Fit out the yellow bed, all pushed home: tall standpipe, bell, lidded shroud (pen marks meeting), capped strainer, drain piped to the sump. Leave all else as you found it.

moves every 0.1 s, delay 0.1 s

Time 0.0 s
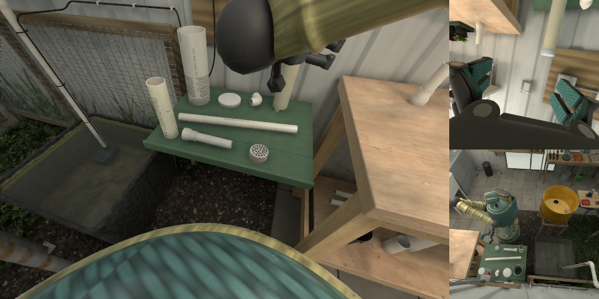C548 R542533353562525575425489566112e596467248 E539548

hold
E490499
E466495
E433490
E401485
E380482
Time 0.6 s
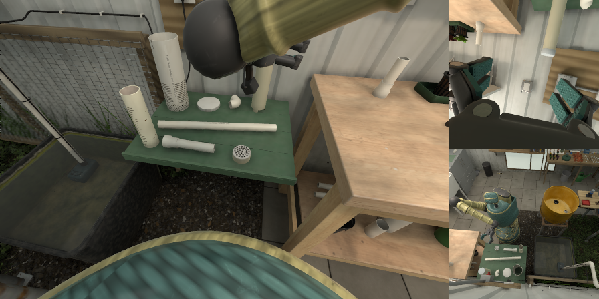C547 R520533358548525584415489552112e591467264 E529547

E374482
E385483
E411487
E447492
hold
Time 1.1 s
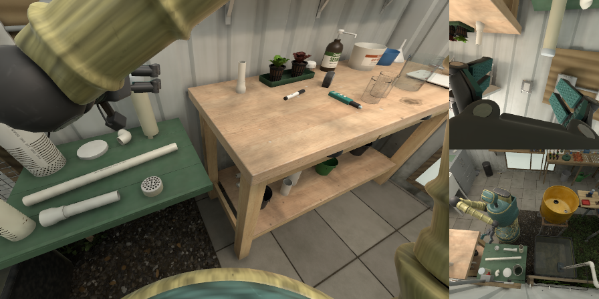C542 R446535348496525597401489498112e556469306 E496542

hold
hold
hold
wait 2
R500502502501497498460
R501505504502494496460
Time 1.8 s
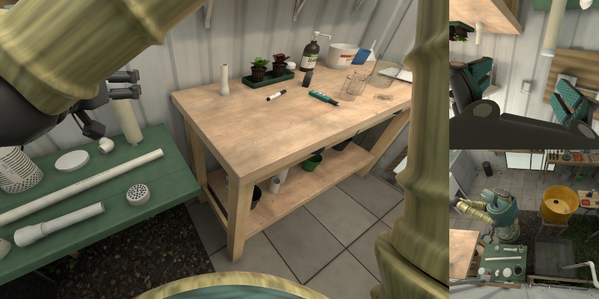C541 R435536343487525596401489490112e549470311 E491541

R502510507503490493460
R502514510505485490460
R503516511506482488483
R503516511506481488500
R502516511506481488500
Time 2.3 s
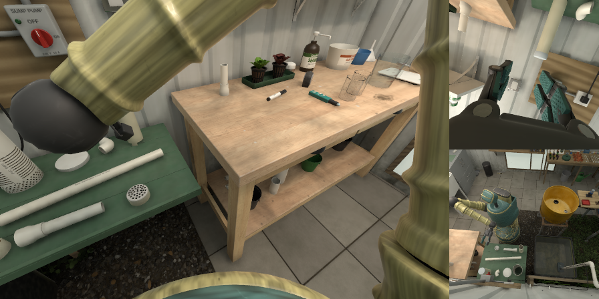C541 R436542347470521593405506468054e557472314 E491541

R502516511506481487500
R503516510506481487500
R503516510506480487500
R502517511506480487500
R502516511506481487500
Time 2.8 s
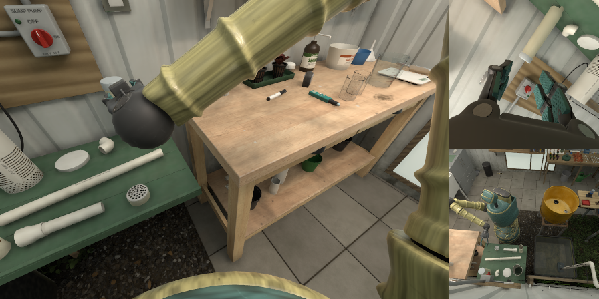C541 R437550353443521580427533440054e574479321 E491541

R502515510506481487500
R503515510505480487500
R503516511505480487500
R503516511506481487500
R503516511506481487500
